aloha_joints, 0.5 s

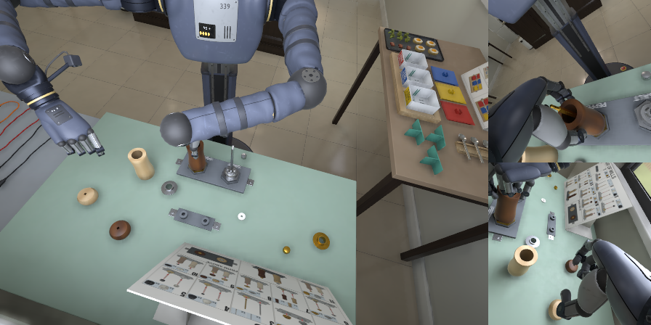R joints 94 80 -98 114 102 -50 -21, 471 -302 192, 0 0 -100, 65 76 0, 29, tips 16 16 107, 16 78 107, 6 43 74, -10 40 66, -21 39 59. L joints 81 4 -94 75 118 -93 -105, 403 -55 125, 0 0 -100, 100 7 0, 50, tips 20 -13 124, 25 -78 125, 6 -78 126, -10 -43 56, -22 -42 51. Torso joints 770. Base. Camera 847 41 711, -55 8 -83, 1 100 9
[1.419, 0.062, -1.641, 1.315, 2.067, -1.615, -1.828, 0.52, 0.020, -0.013, 0.124, 0.025, -0.078, 0.125, 0.006, -0.078, 0.126, -0.010, -0.043, 0.056, -0.022, -0.042, 0.051, 1.635, 1.396, -1.716, 1.982, 1.772, -0.879, -0.370, 0.31, 0.016, 0.016, 0.107, 0.016, 0.078, 0.107, 0.006, 0.043, 0.074, -0.010, 0.040, 0.066, -0.021, 0.039, 0.059, 0.770, 0.000, 0.000, 0.000]

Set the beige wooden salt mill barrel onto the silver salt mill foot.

[1.431, 0.326, -1.666, 1.642, 1.985, -1.074, -1.071, 0.68, 0.016, -0.006, 0.124, 0.024, -0.087, 0.125, 0.006, -0.087, 0.126, -0.010, -0.040, 0.065, -0.021, -0.040, 0.057, 1.635, 1.398, -1.715, 1.982, 1.775, -0.880, -0.373, 0.31, 0.015, 0.016, 0.107, 0.016, 0.078, 0.107, 0.006, 0.043, 0.074, -0.010, 0.040, 0.066, -0.021, 0.039, 0.059, 0.770, 0.000, 0.000, 0.000]
